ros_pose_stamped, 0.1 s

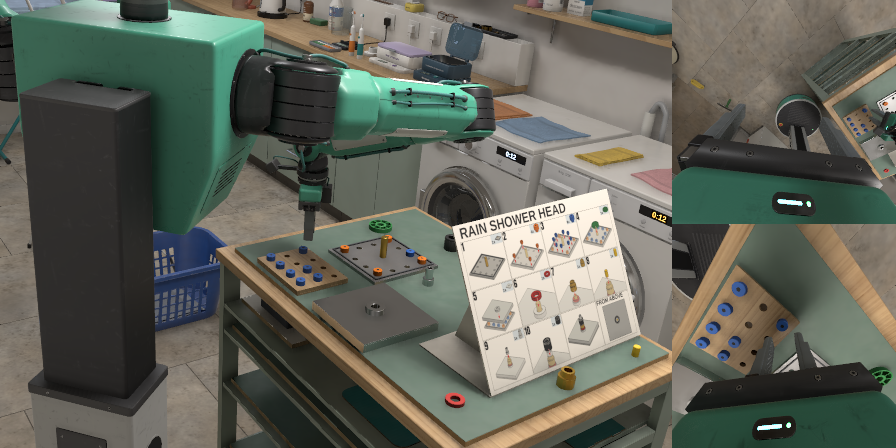R 518 -148 77, 0 -1 -100, 98 21 0, 31. L 610 295 406, 0 0 -100, 0 -100 0, 110. Base. Camera -1070 -595 837, 89 22 -41, 27 -96 7
right_pose: {position: {x: 0.5185, y: -0.1484, z: 0.0773}, orientation: {x: 0.627, y: 0.779, z: -0.003, w: 0.001}}
right_gripper: {position: 0.0307}
left_pose: {position: {x: 0.6097, y: 0.2948, z: 0.4058}, orientation: {x: 1.000, y: 0.001, z: -0.001, w: 0.001}}
left_gripper: {position: 0.1100}
base: {forward: 0.0000, left: 0.0000, turn_left: 0.000}

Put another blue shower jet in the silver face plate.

right_pose: {position: {x: 0.5145, y: -0.1375, z: 0.0595}, orientation: {x: 0.627, y: 0.779, z: -0.002, w: 0.000}}
left_pose: {position: {x: 0.6103, y: 0.2954, z: 0.4052}, orientation: {x: 1.000, y: 0.001, z: -0.001, w: 0.000}}
base: {forward: 0.0000, left: 0.0001, turn_left: 0.000}
